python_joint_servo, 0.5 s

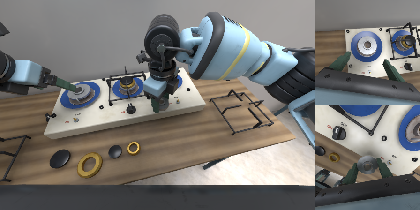R joints 119 15 -80 100 -88 101 28, 454 -12 107, -1 -1 -100, 84 -54 -1, 54. L joints 125 75 -76 132 -100 85 52, 467 319 171, 50 -4 -87, -9 -100 -1, 96. Torso joints 375. Base. Head 0 52. Camera 201 0 420, 62 0 -79, 0 -100 0
right.servo_j([2.076, 0.259, -1.388, 1.738, -1.535, 1.759, 0.486])
right.gripper.move(0.054)
left.servo_j([2.178, 1.305, -1.327, 2.298, -1.743, 1.487, 0.902])
left.gripper.move(0.096)
torso.move(0.375)
base.move(0.000, 0.000, 0.000)
head.move(0.002, 0.908)

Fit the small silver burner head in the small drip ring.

right.servo_j([2.095, 0.261, -1.383, 1.605, -1.542, 1.766, 0.729])
right.gripper.move(0.042)
head.move(0.005, 0.908)
